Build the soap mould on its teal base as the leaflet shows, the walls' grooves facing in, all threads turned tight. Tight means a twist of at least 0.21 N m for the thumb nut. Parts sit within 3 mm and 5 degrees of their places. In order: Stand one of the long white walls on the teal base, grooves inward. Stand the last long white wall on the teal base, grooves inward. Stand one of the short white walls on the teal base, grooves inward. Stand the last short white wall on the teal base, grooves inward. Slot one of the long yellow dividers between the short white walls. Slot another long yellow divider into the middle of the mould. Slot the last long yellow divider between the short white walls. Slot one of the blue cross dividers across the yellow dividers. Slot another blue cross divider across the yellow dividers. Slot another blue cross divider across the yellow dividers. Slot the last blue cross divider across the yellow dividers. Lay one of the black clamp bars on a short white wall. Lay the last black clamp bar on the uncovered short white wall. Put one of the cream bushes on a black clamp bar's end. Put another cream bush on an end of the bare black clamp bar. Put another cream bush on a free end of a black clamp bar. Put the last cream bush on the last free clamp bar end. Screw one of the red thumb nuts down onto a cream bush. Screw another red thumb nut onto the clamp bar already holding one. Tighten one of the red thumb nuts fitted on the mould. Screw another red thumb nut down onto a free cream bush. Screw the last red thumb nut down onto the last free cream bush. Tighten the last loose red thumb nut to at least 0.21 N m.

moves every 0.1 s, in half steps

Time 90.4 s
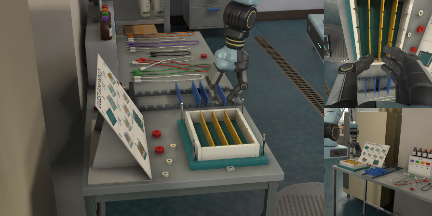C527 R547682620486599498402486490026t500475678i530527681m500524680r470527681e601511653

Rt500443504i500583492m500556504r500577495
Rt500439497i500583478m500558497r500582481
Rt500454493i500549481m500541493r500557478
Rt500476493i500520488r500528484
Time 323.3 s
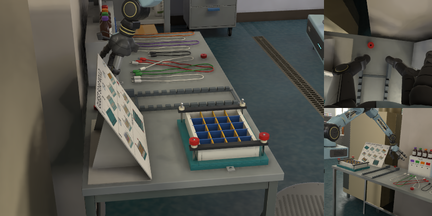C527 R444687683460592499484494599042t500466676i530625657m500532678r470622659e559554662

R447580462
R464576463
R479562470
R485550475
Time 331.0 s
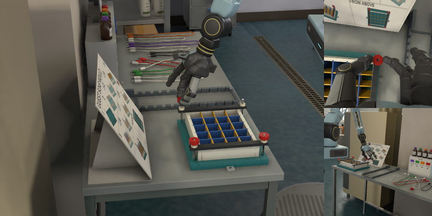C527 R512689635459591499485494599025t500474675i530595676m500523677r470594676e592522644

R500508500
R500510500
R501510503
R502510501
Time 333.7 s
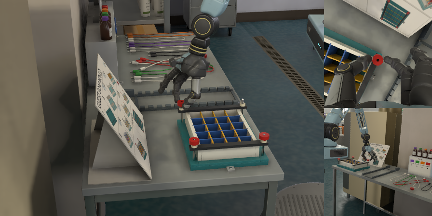C527 R512693635474596491446494584033t500471676i530595676m500527678r470594676e586524649

R495498502519404478500t500499500i500514493m500501500r500514493
R495498502522396482500t500499500i500520489m500501500r500517491
R496498500525394485500i500519488r500517490
R498498499524394491500i500514490r500515490
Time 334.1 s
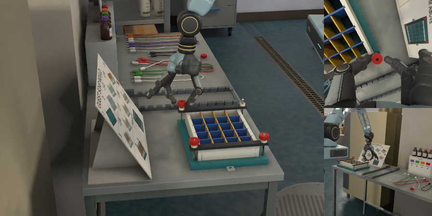C527 R512692635492600494404494526035t500469676i530614665m500528678r470611667e583528650

R499498497521394497500
R500500500513394500500r500507495
R500500500506394501500i500504497m500501500r500505496
R500500500500394500500
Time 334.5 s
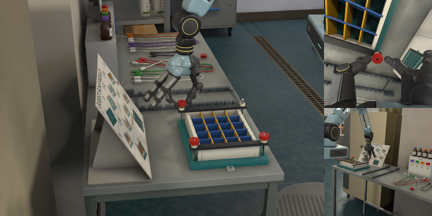C527 R512692635495600498408495461035t500469676i530621660m500528678r470620661e580529654

R500500500500394500500i500503497r500503497
R499500502500394500500r500502498
R500500500500394500500i500502498r500502498
R499500502500394500500
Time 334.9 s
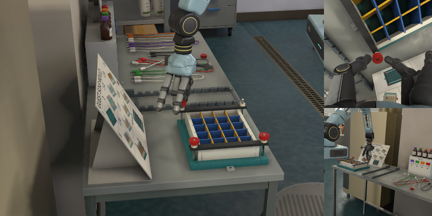C527 R512692635497600496459495409036t500469676i530624658m500529678r470623658e575530668

R500500500500394500500
R500498500500394500500r500501499e478516556
R500500500500394500500
R500500500500394500500
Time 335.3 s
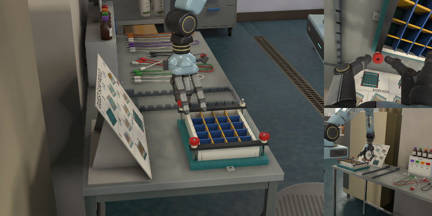C527 R512692635501600495541495409036t500469676i530625657m500529678r470625657e571533680

R500500500500394500500
R500500500500394500500
R500500500502394501500
R500500500502394501500
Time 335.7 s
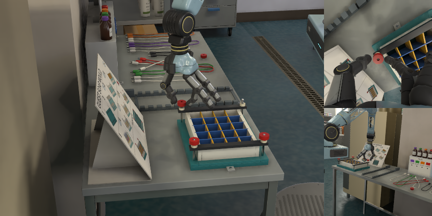C527 R512692635504600498592496461036t500469676i530625657m500529678r470625657e566538690

R500500500500400500500
R499500502500436500500
R499500502500474500500
hold
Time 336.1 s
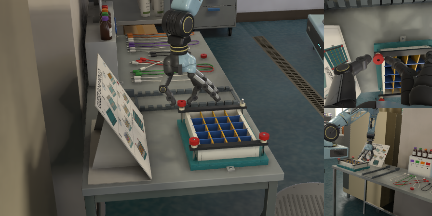C527 R512692635504600500600495499036t500469676i530625657m500529678r470625657e564541696

R501500498
hold
Rt500504500m500497500
R501500498500502500500t500505500m500496500
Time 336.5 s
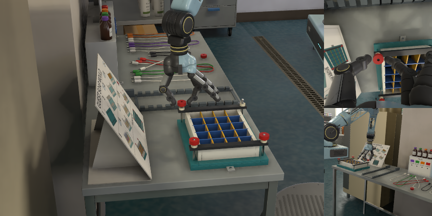C527 R512692635504600500600496498033t500471676i530625657m500527678r470625657e564541695

R500500500500504500500t500505500m500496500
R500500500500504500500t500505500m500496500
R500500500500518500500t500501500m500499500
R500500500500544500500t500505498i500497503m500491497r500497503
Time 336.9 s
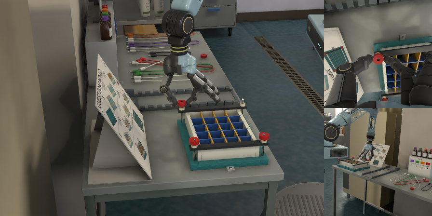C527 R512692635505600499599495489028t500474676i530625657m500526678r470625657e564541695

R500500500498574499500t500510496i500493506m500483494r500493506
R502500501498596499500t500514495i500493506m500478492r500493506
R502498501498606499500i500492506r500492506
R500498500500610500500i500492506r500492506
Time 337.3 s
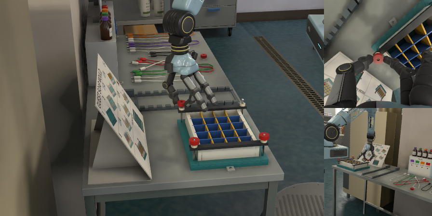C527 R512692635503600496572495430025t500475675i530616664m500524677r470616664e567537688

R500498500500612500500t500514495i500492506r500492506
R500498500500612500500i500492505r500492505
R500498500498612499500i500492505r500492505
R498498499498614499500i500492505r500492505
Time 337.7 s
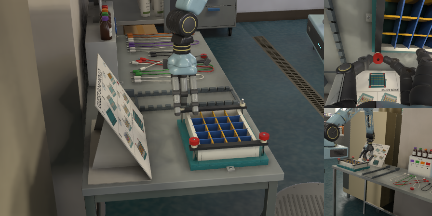C527 R512693635500600495511495401025t500475675i530608670m500524677r470608670e571532677

R498498499498616499500i500492505r500492505
R498498499500616500500i500492504r500492504e529486423
R498498499500616500500
R496498498500616500500
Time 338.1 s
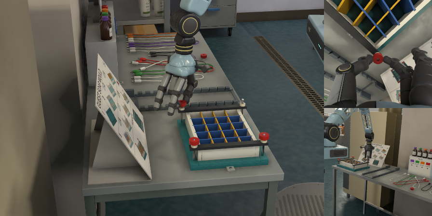C527 R512693635496600496428495431025t500475675i530598675m500523677r470598675e577529664

R496500498500618500500i500496501r500496501
R497500501500618500500
R497500501500616500500
R497500501500614500500
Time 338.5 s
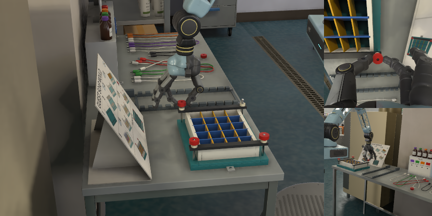C527 R512693635495600499400495505025t500474675i530594676m500523677r470594676e582529649

R497500501500612500500
R497500501500612500500
R497500501500612500500
R498500504502612501500
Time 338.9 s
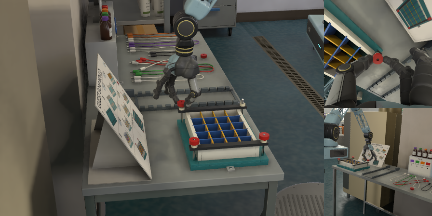C527 R512693635497600502433496574025t500474675i530594676m500523677r470594676e586532635

R498500504502610501500
R498500504500610500500e520530430
R498500504500608500500
R498500504501606498500
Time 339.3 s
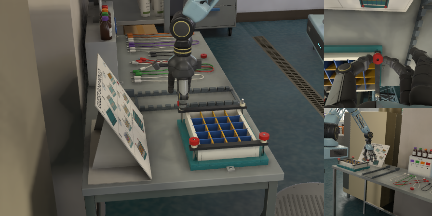C527 R512692635499600504503496600025t500474675i530594676m500523677r470594676e590537622

R500500504501606498500
R500500504501606498500
R500500504500606500500
R500502504500604500500
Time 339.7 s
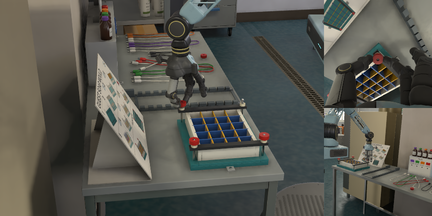C527 R512692635502600503570496572025t500475675i530594676m500523677r470594676e592544613

R501500503500600500500
R501500503501582498500
R501500503501546498500
hold
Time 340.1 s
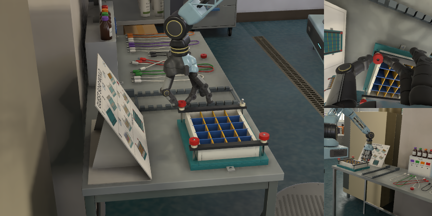C527 R512692635504600501595496532025t500475675i530594676m500523677r470594676e594548607

hold
Rt500512496m500483494
R501500503500496500500t500505499m500493498
R501500503500494500500t500499500m500500501
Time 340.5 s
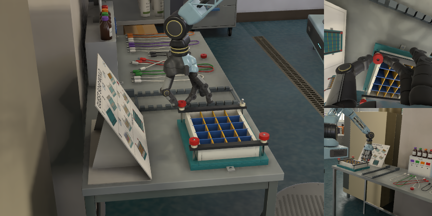C527 R512692635504600501594496534026t500474676i530594676m500524678r470594676e594548607

R501500503500490500500m500501500
R501502503500468500500t500499500e497496505
R501502503500442500500m500501499
R502500501500418500500t500498500i500504498m500502500r500504498
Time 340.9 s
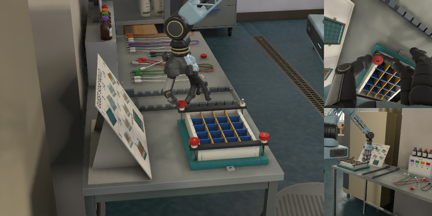C527 R511693635503600503581496558030t500472676i530594676m500525678r470594676e593547609

R503498499500402500500t500497500m500503500
R501498498500394500500t500498499m500502500
R500498500502394501500
R500500500502394501500
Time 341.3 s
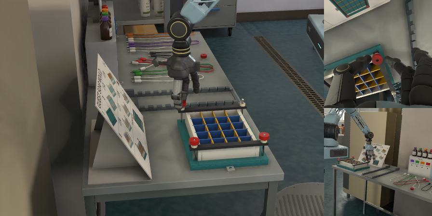C527 R512693635500600505522495597034t500470675i530598674m500527678r470598674e591541617

R500500500500394500500i500510495r500510495
R499498502500394500500i500513493m500501500r500513493e487472551
R499498502500394500500t500500501i500519489r500519489
R503498499500392500500i500515490r500515490
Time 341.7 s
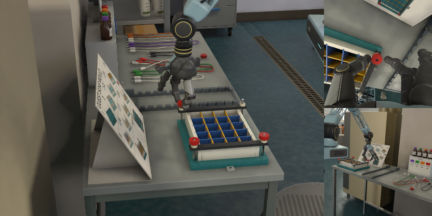C527 R512693635497600504450495586035t500469676i530614665m500528678r470614665e588535627

R500498500500392500500
R499500502500390500500i500506495r500506495
R500500500500390500500i500504496r500505496
R500498500500388500500i500503497
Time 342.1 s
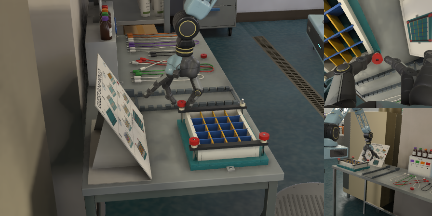C527 R512693635495600502404495527035t500469676i530622659m500528678r470623658e584531640

R499498502500390500500
R499498502500390500500i500502499
R500500500500388500500
R500500500500384500500
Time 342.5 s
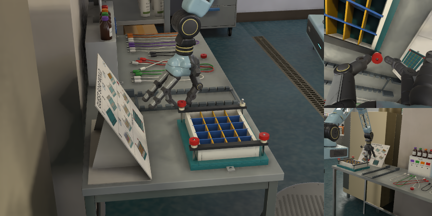C527 R511693635495600498413495451035t500469676i530625657m500528678r470624658e580529654

R502500501500384500500r500500499
R501500503500384500500
R500500500500384500500r500501499
R497500501500384500500e474514570
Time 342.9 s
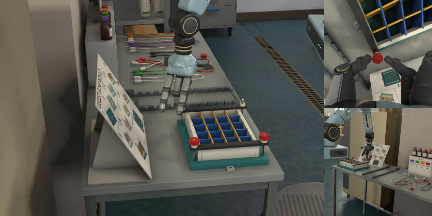C527 R512693635498600495477495403035t500469676i530624657m500528678r470624657e574530669

R499500502500384500500i500500499
R500500500500384500500
R502500501501386498500i500501499
R500500500501388498500i500503497
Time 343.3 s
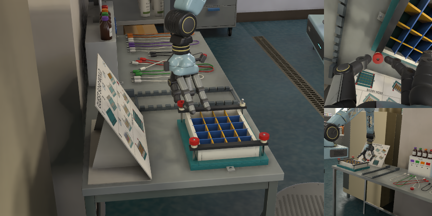C527 R512692635502600496555495416035t500469676i530621660m500528678r470625657e570534682

R500500500500388500500i500503497
R500500500500390500500i500505496
R499500502500406500500i500503497
R500500500500430500500
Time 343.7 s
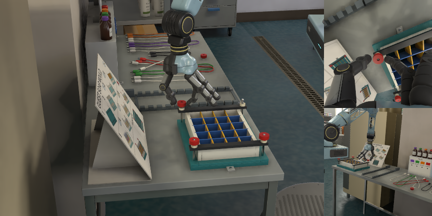C527 R512692635505600498594495466035t500469676i530621660m500528678r470625657e565539692

R500500500500460500500i500504496
R501500498500484500500i500503497
hold
R500500500
Ri500503497
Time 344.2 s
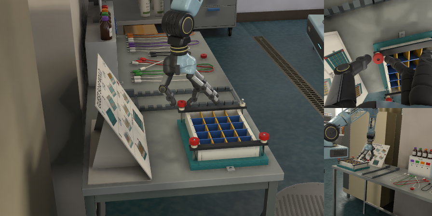C527 R512693635505600499599495484035t500469676i530619662m500528678r470625657e564541694

Rt500503500i500505495m500498501
R500500500500502500500t500506500i500506495m500496501
R500500500500504500500m500495500
Rt500506500m500494500
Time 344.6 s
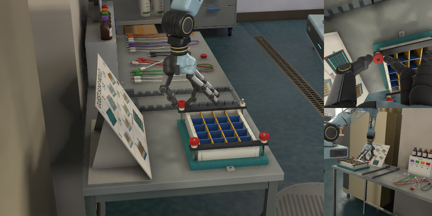C527 R512693635505600499598495483029t500473676i530622660m500526679r470625657e564541694

R501500503500512500500t500502499m500497499
R502500501500536500500t500506497i500499501m500489496r500496503
R500500500500564500500t500512496i500495504m500481493r500493506
R501500498500588500500t500515495i500491508m500477491r500493506
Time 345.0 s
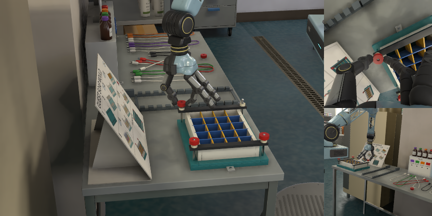C527 R512693635504600497589495454025t500475676i530621661m500524678r470620661e566539691

R500498500500604500500t500514495i500492507r500492506
R500498500498610499500t500514495i500492506r500492506e524470445
R500498500498612499500i500492506r500492506
R499498497500612500500r500492505
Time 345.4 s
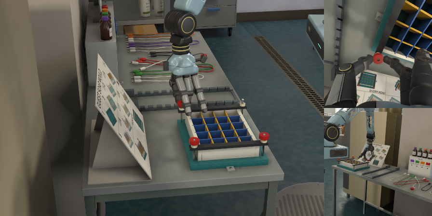C527 R512693635502600495531494405025t500475675i530609670m500524678r470611668e570534681

R499498497500612500500r500492505
R499498497500612500500r500492505
R498498499500614500500i500499500r500492505
R498498499500616500500r500492504
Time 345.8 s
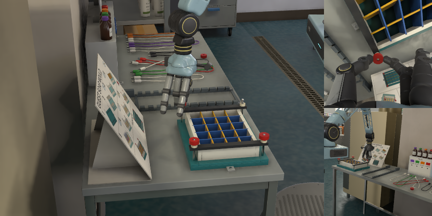C527 R512693635498600495454495411025t500475676i530607671m500523678r470601674e574530669

R496498498499618502500
R496500498499618502500i500495503
R496500500500616500500i500493504r500497501
R497500501500614500500
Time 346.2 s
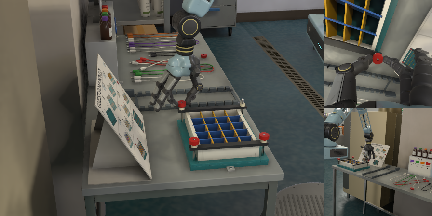C527 R512693635495600498404495473025t500474676i530602673m500522678r470596676e579529654

R497500501500614500500
R497500501500612500500i500497501m500480492
R497500501500612500500
R499500502500610500500i500497501
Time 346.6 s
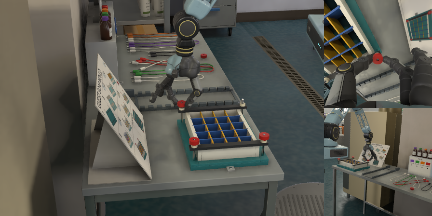C527 R512693635495600501409495540025t500474676i530599675m500522678r470595676e584531640

R498500504500612500500i500497501
R498500504500612500500
R498500504500612500500
R499500502500610500500e521534431
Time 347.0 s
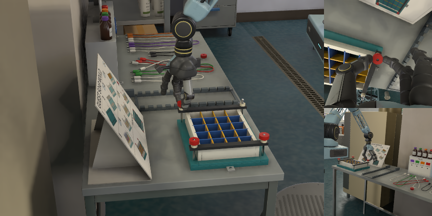C527 R512693635498600503473496596025t500474676i530596676m500522678r470595676e588535628

R501500503501608498500
R501500503501606498500
R501500503501606498500
R501500503501606498500
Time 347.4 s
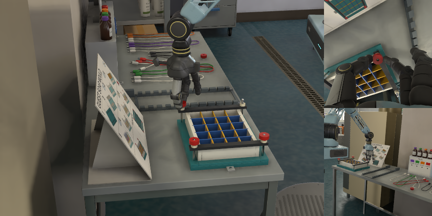C527 R512693635502600503546496589025t500474676i530596676m500523678r470595676e591542616

R501500503501606498500
R501502503501604498500
R501500503500590500500
R501500503500570500500
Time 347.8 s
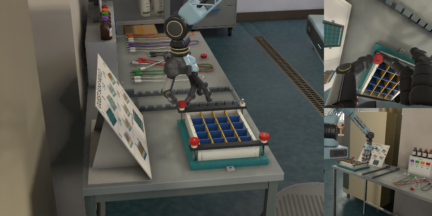C527 R512693635504600501591496541025t500474676i530596676m500523678r470595676e593548608

R501500503500540500500
hold
hold
hold
Rt500509497i500499500m500488496
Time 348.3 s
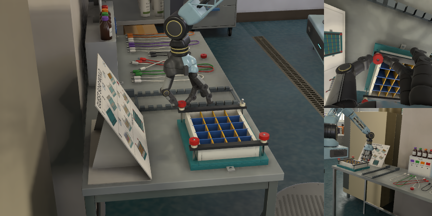C527 R512693635504600501595496530025t500475676i530596676m500523678r470595676e594549607

R502500501500496500500t500501500i500499500m500499500
Rt500499500i500501500m500501500
R502500501500490500500i500501500
R502502501501470498500t500499500e498498504
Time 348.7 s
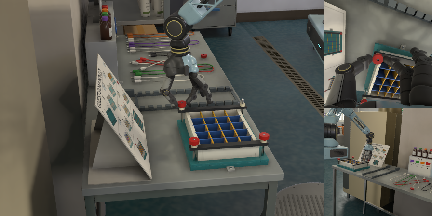C527 R512693635504600501594496533029t500473676i530596676m500525678r470595676e594549607

R502500501501442498500m500501500
R499500502500418500500t500497500m500504500
R499498502499402502500
R500498500500394500500t500497499m500502500
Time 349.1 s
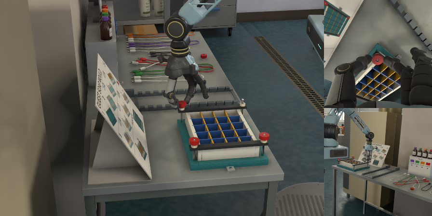C527 R512693635503600503573496568033t500470676i530596676m500527678r470595676e592545612

R500498500502392501500t500499500i500505497m500501500r500505497e492470536
R500500500502394501500i500513493r500513493
R502500501500394500500i500517490r500517491
R502498501500394500500i500516490r500521487
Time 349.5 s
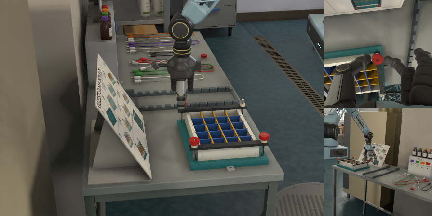C527 R512693635500600505497495600036t500469676i530607670m500528678r470606670e590539621

R500498500500394500500i500514490r500516489
R498498499499394502500i500511492r500511492
R500498500500392500500i500508494r500506495
R499498502500390500500i500505496
